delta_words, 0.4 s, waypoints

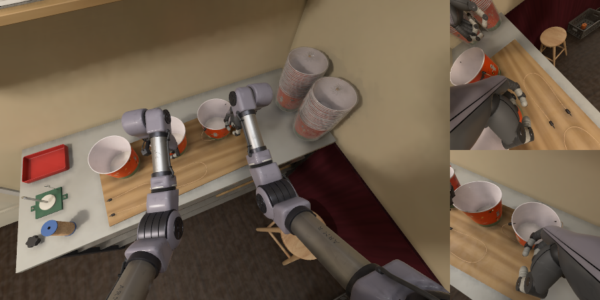R 30 666 387, -11 86 -49, -41 41 81, 9, tips 16 30 109, 22 64 110, 5 43 74, -11 40 66, -27 38 59. L -246 690 284, -39 89 -23, -83 -45 -33, 9, tips 15 -29 108, 22 -63 110, 5 -43 75, -11 -40 66, -27 -38 59. Base. Camera 859, 0 91 42, 100 0 0

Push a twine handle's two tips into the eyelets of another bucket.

R right 1 away 1 tipaway 0 open 1t500500500i500500500m500500499r500501499l500500500 L right 1 away 1 tipaway 0t499500500i499500500m500500499r500500500l500500500 B472624472
